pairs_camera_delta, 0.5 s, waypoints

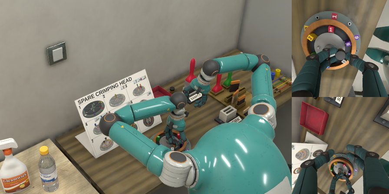R 217 18 1915, -25 61 76, 89 45 -7, 30, tips 0 -24 145, 12 23 147, -12 23 146. L 130 199 1842, -2 78 62, 72 44 -53, 16, tips 0 19 144, 12 -15 147, -12 -13 146. Base. Camera 2172, 2 -78 -63

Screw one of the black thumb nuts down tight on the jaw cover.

R: position x=+0 y=+1 z=-1 grip=+1 thumb thumb_x=+0 thumb_y=-1 thumb_z=+0 index index_x=+0 index_y=+0 index_z=+0 middle middle_x=+0 middle_y=+0 middle_z=+0 | L: position x=+2 y=-1 z=+0 rotation rx=-1.4 ry=+49.9 rz=+39.3 grip=-15 thumb thumb_x=+0 thumb_y=-28 thumb_z=-14 index index_x=+0 index_y=+26 index_z=-12 middle middle_x=+0 middle_y=+23 middle_z=-11 | base forward=+0 left=+0 turn_left=+0.0
